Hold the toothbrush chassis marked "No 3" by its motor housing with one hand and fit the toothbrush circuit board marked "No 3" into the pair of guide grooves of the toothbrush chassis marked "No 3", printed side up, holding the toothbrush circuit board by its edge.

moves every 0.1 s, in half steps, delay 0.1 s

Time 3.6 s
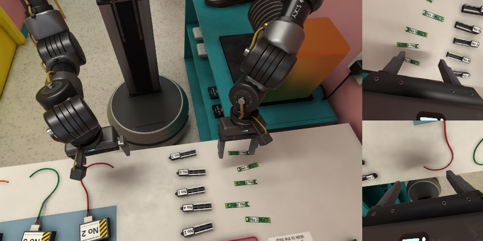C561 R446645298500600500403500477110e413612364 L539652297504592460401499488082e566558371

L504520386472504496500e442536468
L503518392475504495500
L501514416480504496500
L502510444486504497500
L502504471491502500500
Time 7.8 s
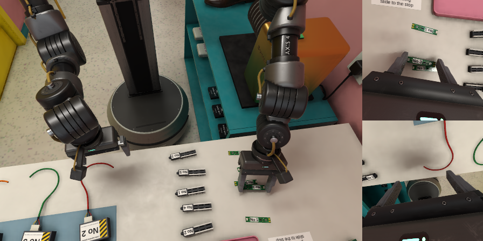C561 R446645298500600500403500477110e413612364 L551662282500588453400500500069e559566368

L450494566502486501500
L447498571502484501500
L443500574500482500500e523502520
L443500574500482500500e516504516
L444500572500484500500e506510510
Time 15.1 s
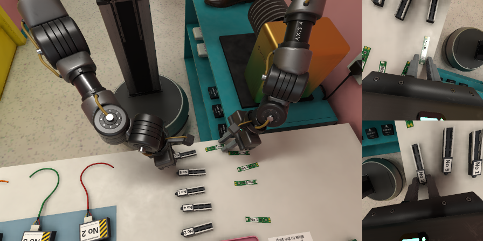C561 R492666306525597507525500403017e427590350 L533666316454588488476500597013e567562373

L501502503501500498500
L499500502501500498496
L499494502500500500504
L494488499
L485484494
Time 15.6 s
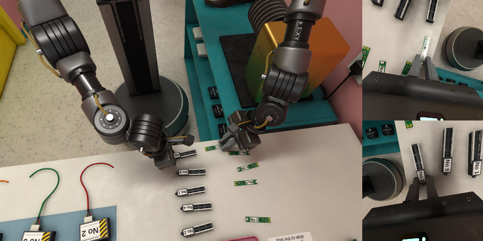C561 R492666306525597507525500403017e427590350 L533666317454588488476500597013e568561374

L475486491
L469492490502498501500
L472496493
L481500496
L492500498
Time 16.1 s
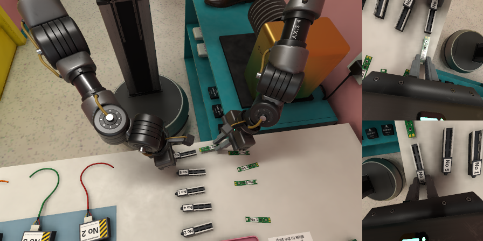C561 R492666306525597507525500403017e427590350 L526664315454588489475499597013e566561372

hold
L500500500
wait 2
L498500499498500499490
L498500499498498499500
L498498499
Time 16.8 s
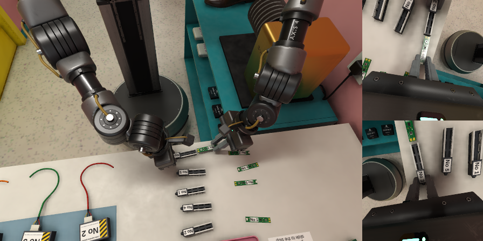C561 R492666306525597507525500403017e427590350 L526664314454588488475500597013e566561372

L497498498
hold
L494500499
L494500499
L492500498
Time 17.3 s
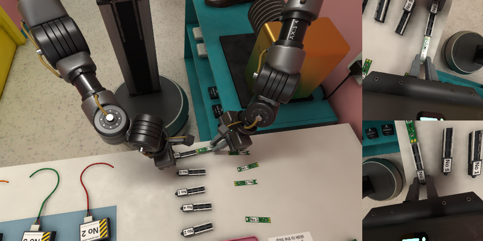C561 R492666306525597507525500403017e427590350 L525664314454588488474500597013e565561371

L492500498
L491500500
L489500499
L488500498
L486500497
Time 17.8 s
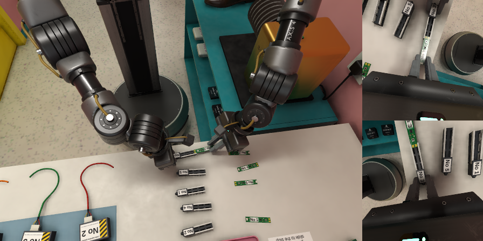C561 R492666306525597507525500403017e427590350 L522664314454588488474500597013e564561371

L484500496
L482498495
L481498496e490494490
L480500496
L480500496
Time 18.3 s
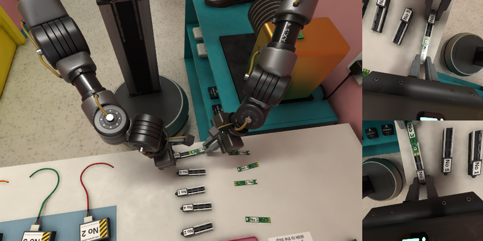C561 R492666306525597507525500403017e427590350 L518664312455588488474500596013e562561369

L480500496
L480498496
L480498496500500500500
L480498496
L482500495
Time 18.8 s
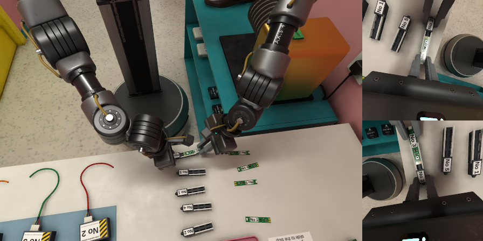C561 R492666306525597507525500403017e427590350 L514664311455589488474500596013e559561367

L482500495
L486500497
L489498499
L494498499
L494500499
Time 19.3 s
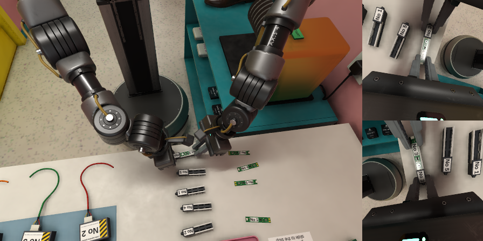C561 R492666306525597507525500403017e427590350 L510664310455588488474500596013e558562366

hold
hold
L500498500
hold
L502500501
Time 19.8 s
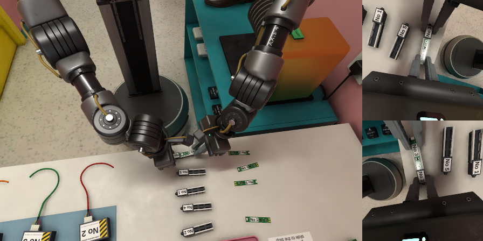C561 R492666306525597507525500403017e427590350 L510664310455589488474500597013e558562366

L502500501
hold
hold
R500500500500500500517 L500500500500500500517
hold
hold
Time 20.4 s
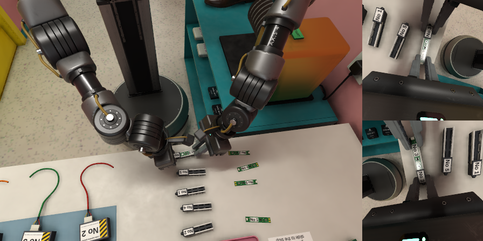C561 R492666306525597507525500403018e427590350 L511664310455588488474500597013e558562366

hold
R498498499 L502498501
R498492499 L502492501
R497482501 L503482502
R493462501 L506464506
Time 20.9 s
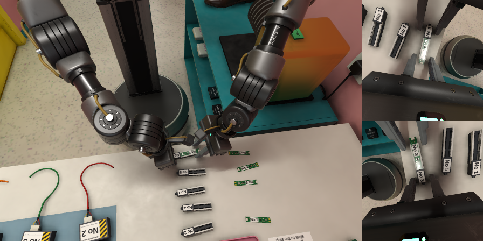C561 R492665306525597507525500403034e427591350 L511663311455588488474500597030e559561367

R487446499 L513448510
R480430498 L521434516
R474424497 L525428521
R477436496500500500500 L522442519e535454519
R483456497 L516460513e521464512
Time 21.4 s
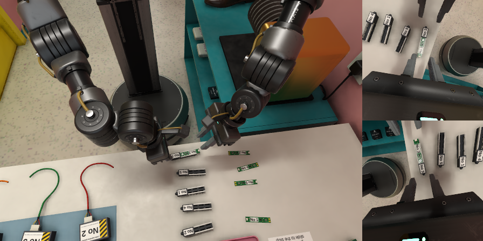C561 R487649305525597506525500403034e426592350 L515648314455588487474501596030e569549371

R489476499 L508480507
hold
hold
hold
hold
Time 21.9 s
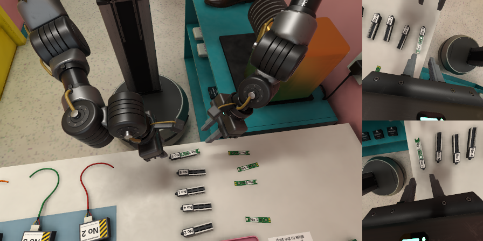C561 R486645305525597506525500403034e427591350 L517644315455588488474500597030e570547372

hold
hold
hold
hold
hold
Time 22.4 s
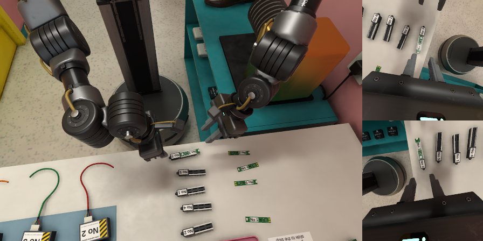C561 R486645305525597506525500403034e427591350 L517644315455588488474500597030e570547372

hold
